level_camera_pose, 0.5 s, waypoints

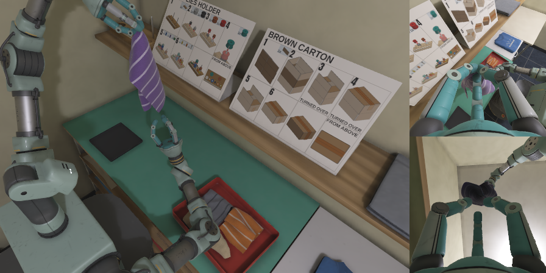R -121 676 734, -34 -88 33, -23 -26 -94, 26, tips 0 -21 147, 18 10 146, -18 11 147. L -170 327 740, 83 54 -11, 16 -42 -89, 0, tips 0 5 148, 6 -3 148, -8 -6 148. Base. Camera 1043, 4 71 70, 100 -6 0
R470669433466412533477474406026t500500500i500500500m500500500 L457582435583554489516458411000t500500500i500500500m500500500 B500500500

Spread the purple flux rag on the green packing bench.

R469665439476406523489479403025i501500500 L464582428583554490516458411043t500471479i466519468m535522467 B500501500
